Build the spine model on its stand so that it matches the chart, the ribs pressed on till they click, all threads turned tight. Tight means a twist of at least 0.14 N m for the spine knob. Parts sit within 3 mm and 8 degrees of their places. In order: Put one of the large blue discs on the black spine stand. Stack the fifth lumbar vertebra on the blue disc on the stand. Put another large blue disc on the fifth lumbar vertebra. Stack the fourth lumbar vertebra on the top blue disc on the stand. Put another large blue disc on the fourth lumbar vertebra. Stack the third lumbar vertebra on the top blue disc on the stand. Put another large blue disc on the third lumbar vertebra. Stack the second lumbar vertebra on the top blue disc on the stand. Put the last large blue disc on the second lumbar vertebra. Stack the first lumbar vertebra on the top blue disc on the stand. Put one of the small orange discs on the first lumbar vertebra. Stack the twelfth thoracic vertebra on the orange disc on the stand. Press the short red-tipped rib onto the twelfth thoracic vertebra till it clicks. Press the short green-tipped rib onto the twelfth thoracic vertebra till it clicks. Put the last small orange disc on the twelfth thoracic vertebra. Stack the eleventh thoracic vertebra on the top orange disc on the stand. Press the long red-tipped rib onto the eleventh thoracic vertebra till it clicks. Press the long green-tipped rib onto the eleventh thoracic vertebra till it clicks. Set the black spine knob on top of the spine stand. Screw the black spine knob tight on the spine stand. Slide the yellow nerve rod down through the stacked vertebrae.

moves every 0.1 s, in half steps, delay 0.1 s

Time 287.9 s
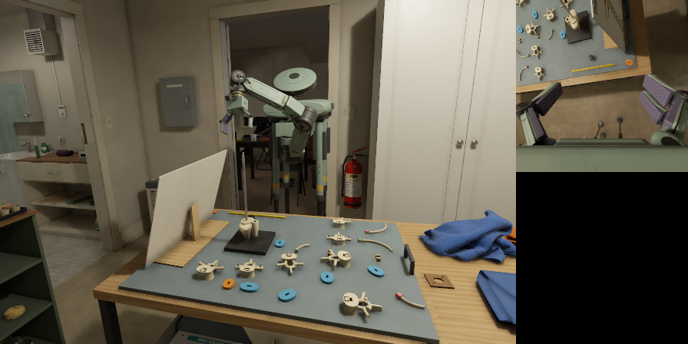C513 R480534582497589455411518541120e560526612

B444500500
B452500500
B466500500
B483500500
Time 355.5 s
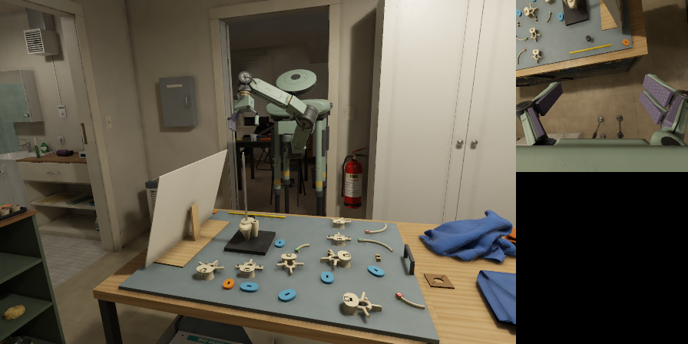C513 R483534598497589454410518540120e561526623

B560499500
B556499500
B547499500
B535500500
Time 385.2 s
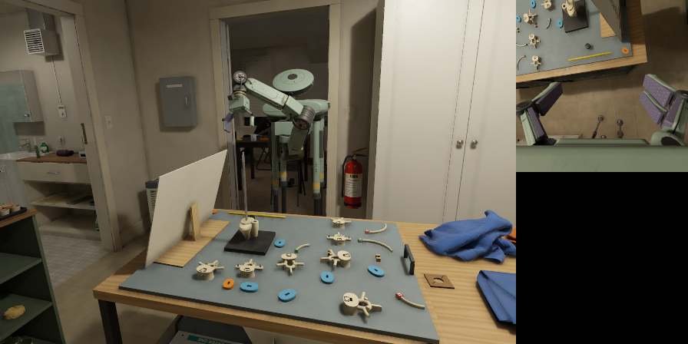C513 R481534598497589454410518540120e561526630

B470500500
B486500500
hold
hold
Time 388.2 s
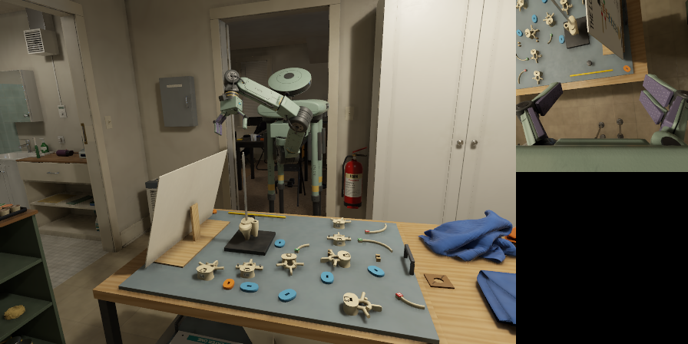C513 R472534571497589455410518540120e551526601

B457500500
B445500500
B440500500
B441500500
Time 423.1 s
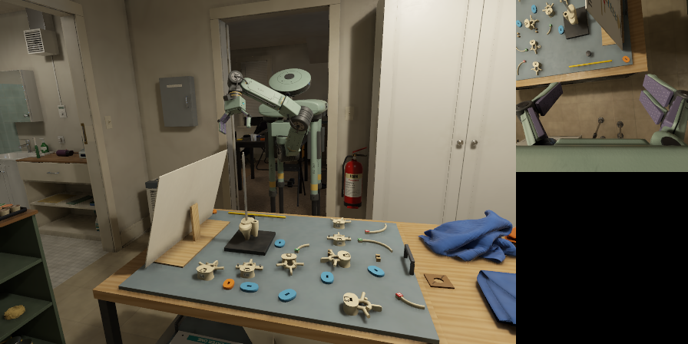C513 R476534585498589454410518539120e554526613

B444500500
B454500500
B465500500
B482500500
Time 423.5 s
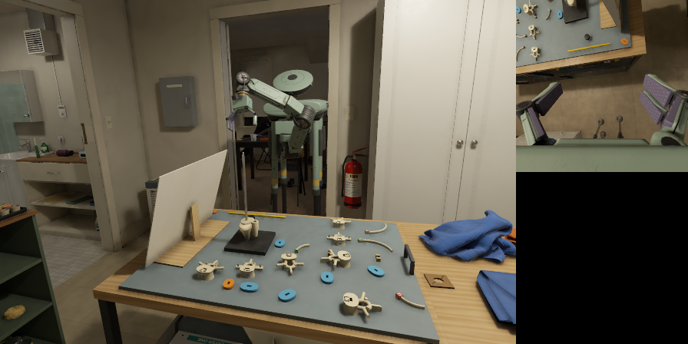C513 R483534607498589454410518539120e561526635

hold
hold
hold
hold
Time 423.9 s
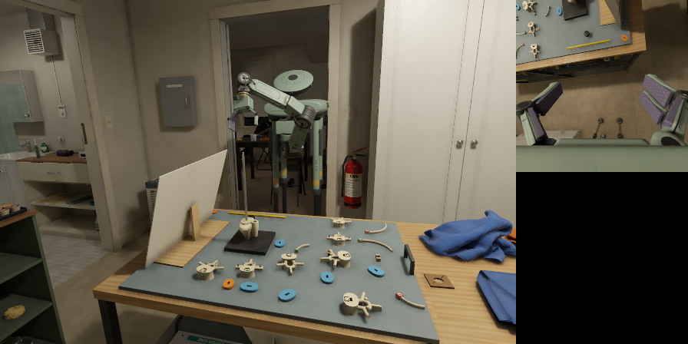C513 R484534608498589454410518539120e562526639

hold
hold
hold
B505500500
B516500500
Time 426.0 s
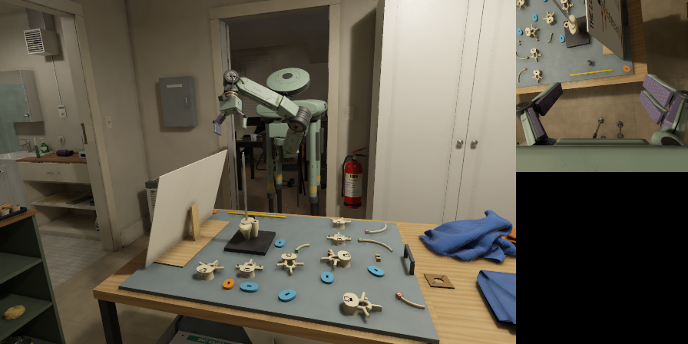C513 R472534571498589454410518539120e550526601

B487500500
B471500500
B456500500
B445500500
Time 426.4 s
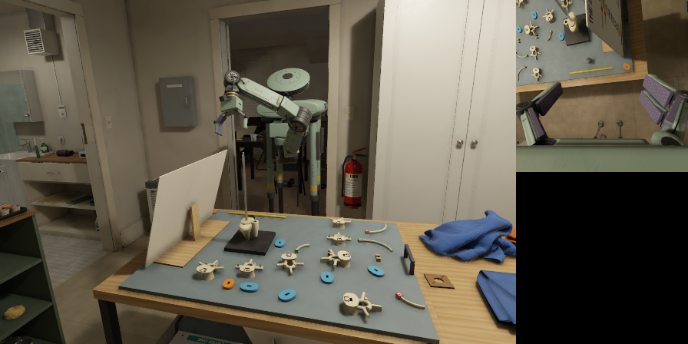C513 R474535577498589455410518539120e553526610

B441500500
B443500500
B449500500
B460500500
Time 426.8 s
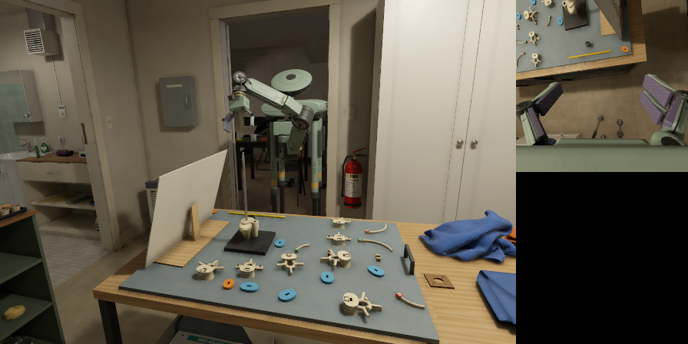C513 R481534601498589454410518539120e560526633

B475500500
hold
hold
hold
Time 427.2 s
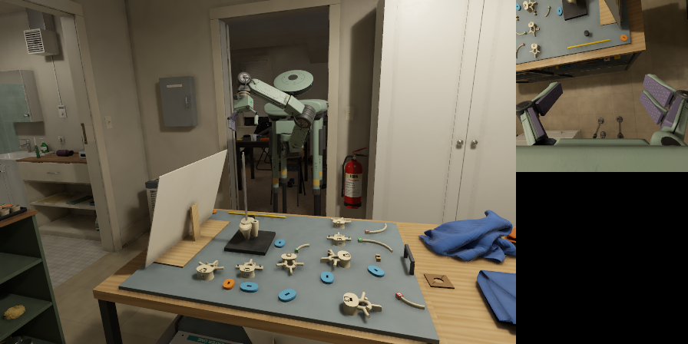C513 R484534609498589454410518539120e562526639

hold
hold
hold
hold
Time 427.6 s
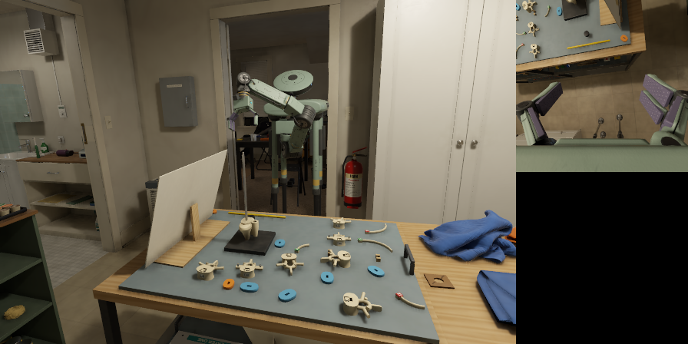C513 R484534609498589454410518539120e562526639

B502500500
B511500500
B526500500
B542500500
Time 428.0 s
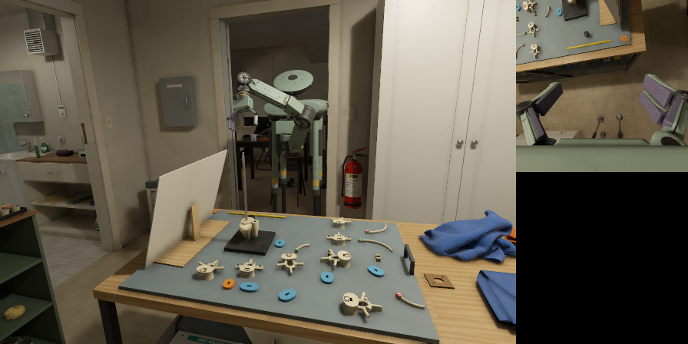C513 R483533607498589454410518539120e561526635

B553499500
B559499501
B558499501
B554500500
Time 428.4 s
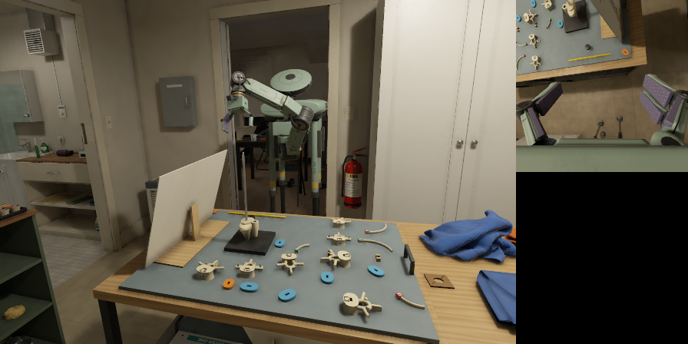C513 R476534585498589454409518538120e554526613

B541500500
B527500500
hold
hold
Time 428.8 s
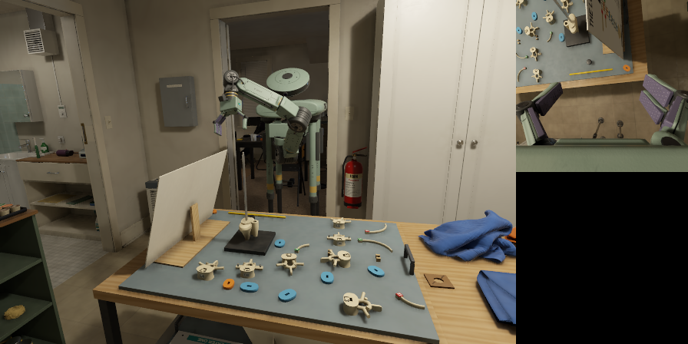C513 R471535570498589455409518539120e550526601

hold
hold
hold
hold
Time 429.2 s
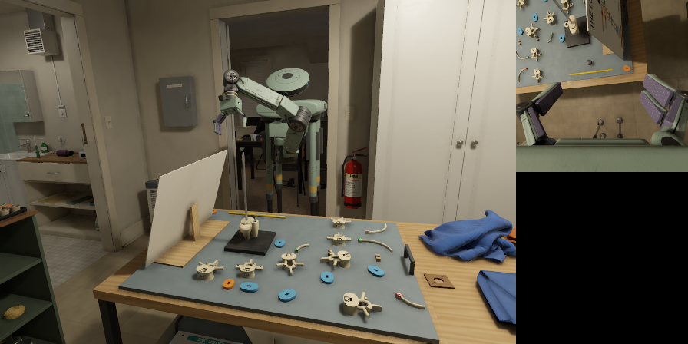C513 R472534571498589454409518539120e550526601

hold
B499500500
B490500500
B476500500
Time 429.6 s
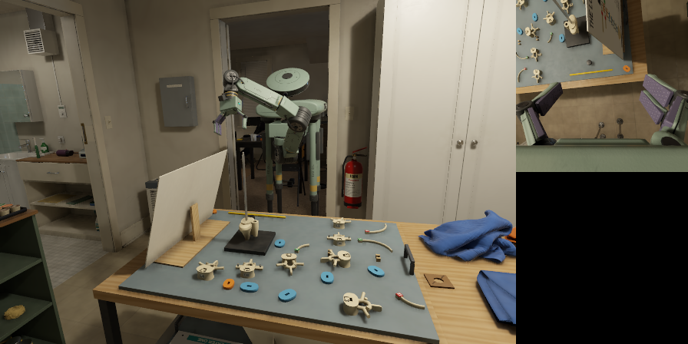C513 R472534571498589454409518539120e550526601

B460500500
B448500500
B442500500
B442500500
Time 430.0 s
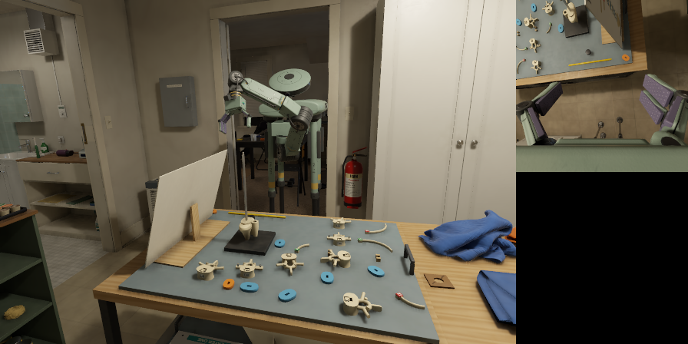C513 R478534590498589454409518539120e556526621

B446500500
B456500500
B470500500
B486500500
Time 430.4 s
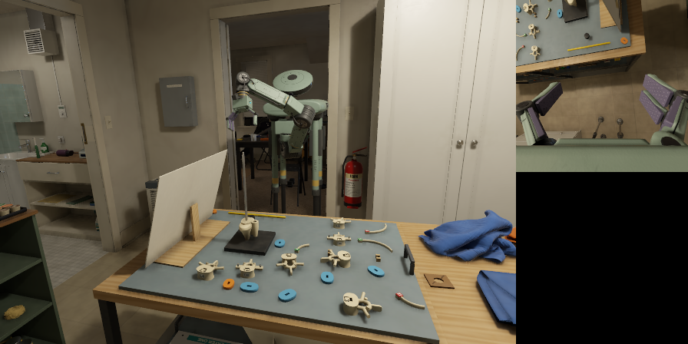C513 R484534609498589454409518539120e562526639

hold
hold
hold
hold
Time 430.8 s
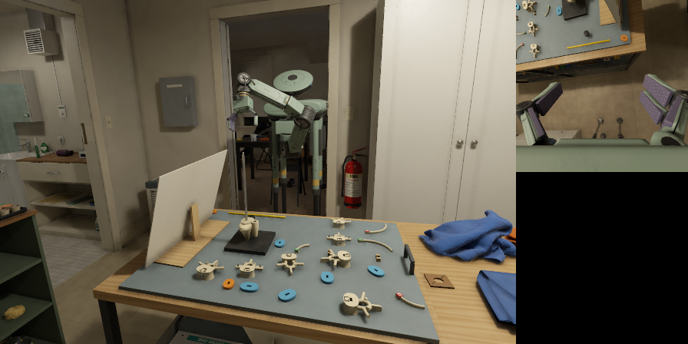C513 R484534609498589454409518539120e562526639

hold
hold
B501500500
B508500500
B521500500
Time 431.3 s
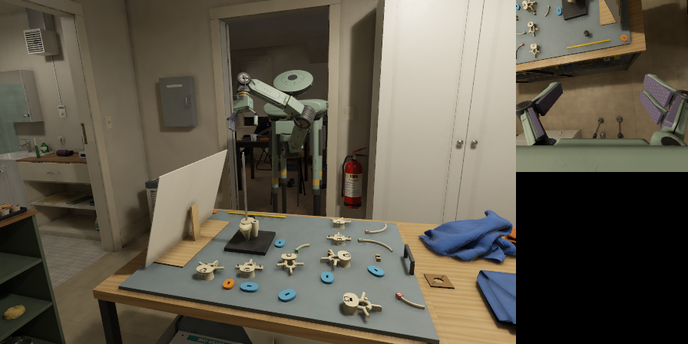C513 R484534609498589454409518539120e562526638

B536500500
B549500500
B558500500
B559499500
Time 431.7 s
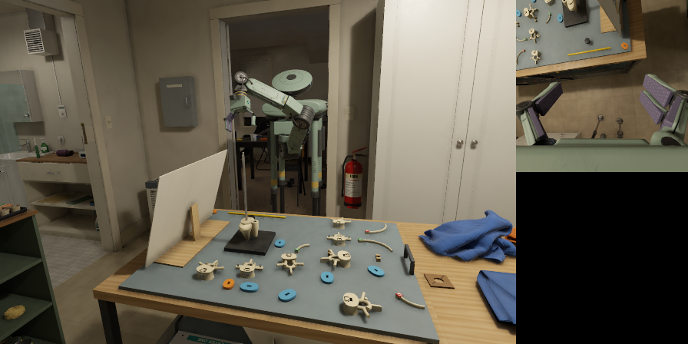C513 R479534594498589454409518539120e556526621

B555499500
B547500500
B534500500
B517500500
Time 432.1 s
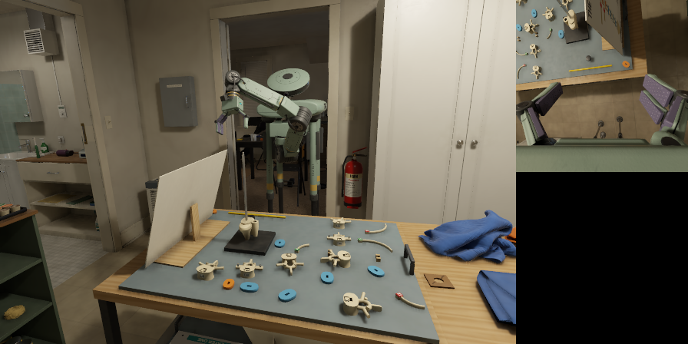C513 R472534574498589455409518539120e551526605

hold
hold
hold
hold
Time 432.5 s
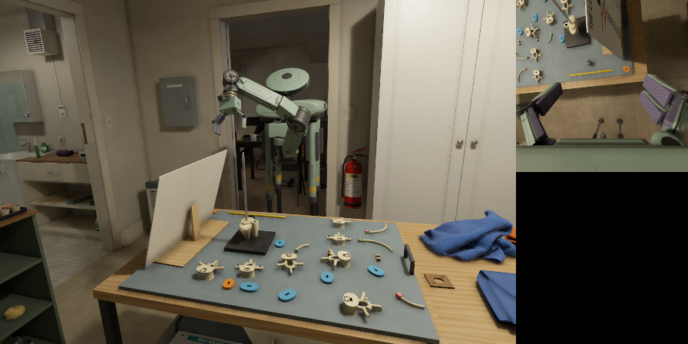C513 R471534571498589454409518539120e550526601

hold
hold
hold
B494500500
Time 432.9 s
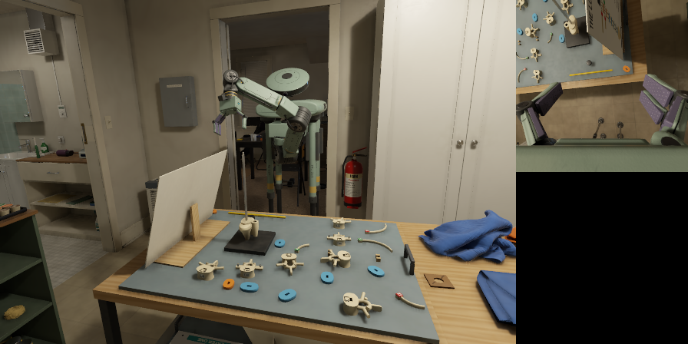C513 R471534571498589454409518539120e550526601

B482500500
B466500500
B452500500
B443500500
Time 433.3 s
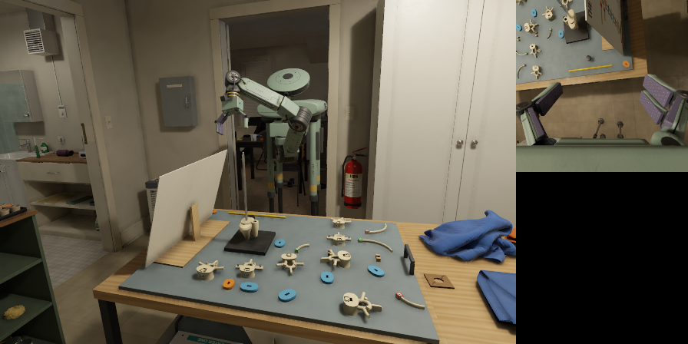C513 R474534579498589455409518539120e551526607

B441500500
B444500500
B451500500
B463500500
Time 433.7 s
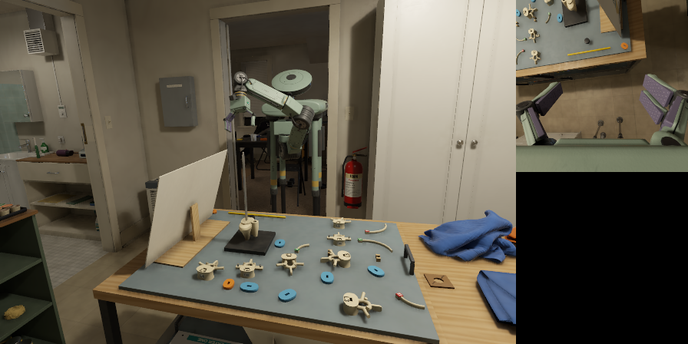C513 R481534602498589454409518539120e559526630

B480500500
hold
hold
hold
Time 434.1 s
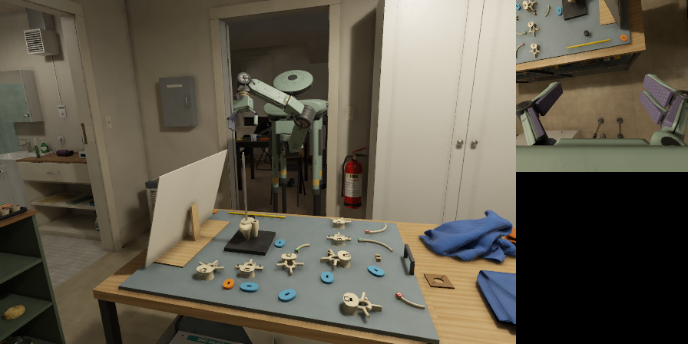C513 R483534609498589454409518539120e562526639

hold
hold
hold
hold
B504500500
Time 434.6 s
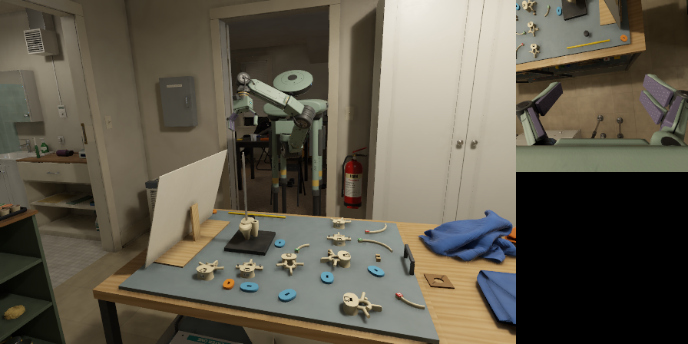C513 R483534609498589454409518539120e562526639

B515500500
B531500500
B546500500
B555500500
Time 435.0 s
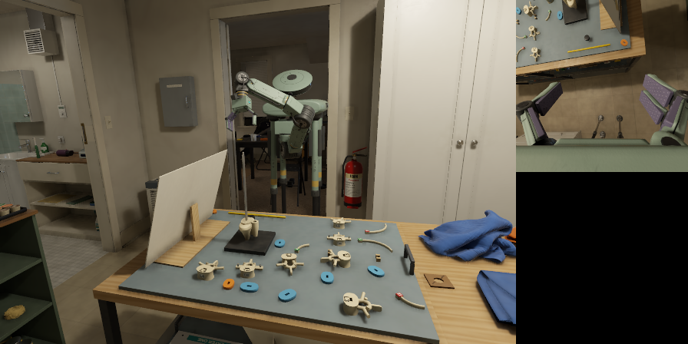C513 R480534599498589454409518539120e559526629

B559499500
B557499500
B550500500
B539500500
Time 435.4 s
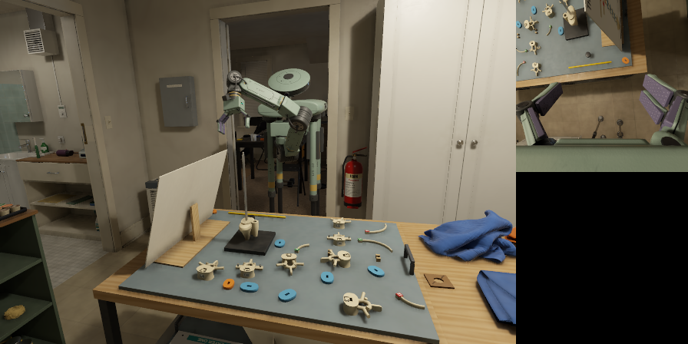C513 R473534576498589455409518539120e551526607

B523500501
hold
hold
hold
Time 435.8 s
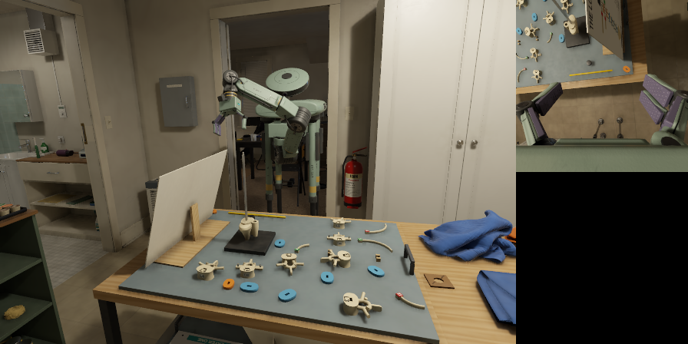C513 R471534571498589454409518538120e550526601

hold
hold
hold
hold
B497500500
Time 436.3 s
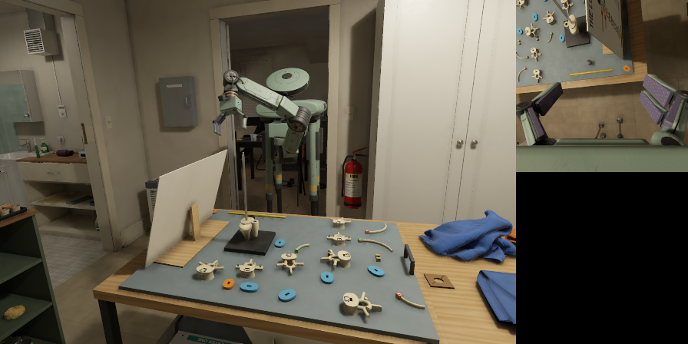C513 R471534571498589454409518538120e550526602

B486500500
B471500500
B456500500
B445500500
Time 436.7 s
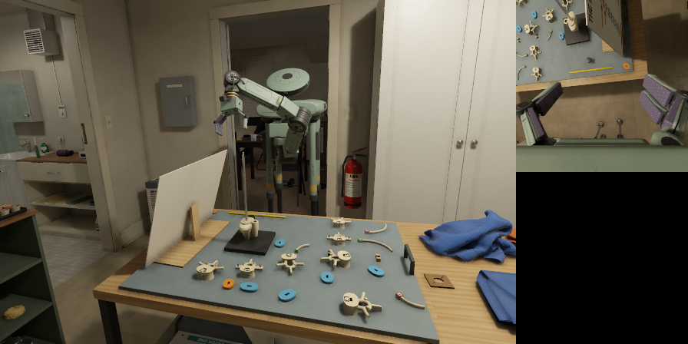C513 R474534578498589455409518538120e553526611

B441500500
B442500499
B449500499
B460500500
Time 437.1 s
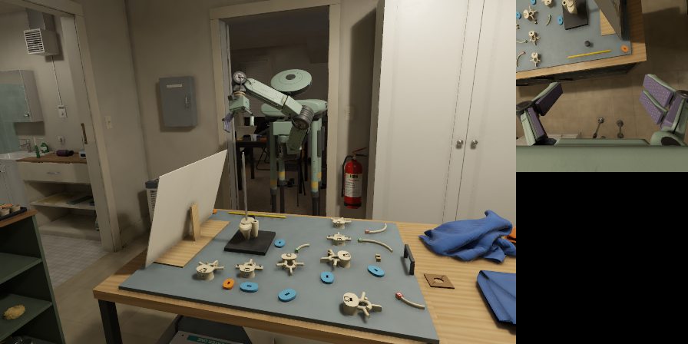C513 R481534602498589454409518539120e560526634

B475500500
hold
hold
hold
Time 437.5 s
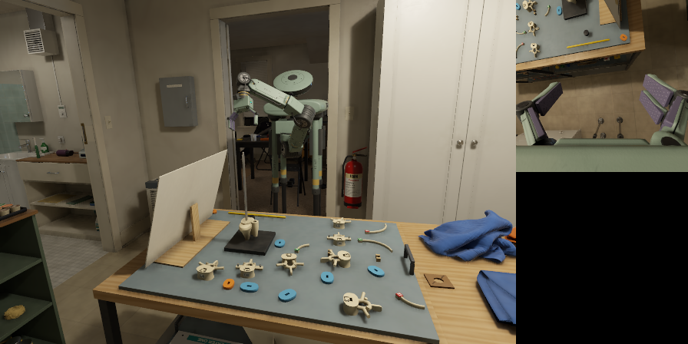C513 R484534610498589454409518539120e562526640

hold
hold
hold
hold
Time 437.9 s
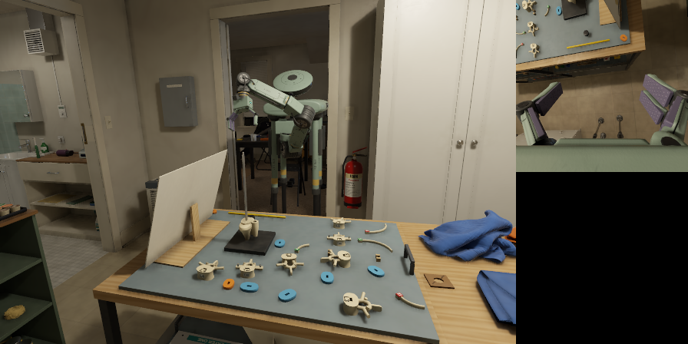C513 R483534609498589454409518539120e562526640

B502500500
B511500500
B526500500
B541500500
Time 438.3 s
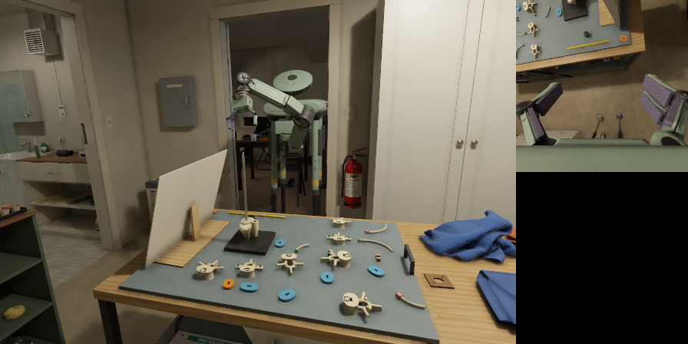C513 R482533606498589454409518539120e560526636

B553500500
B558499500
B559499501
B554500501
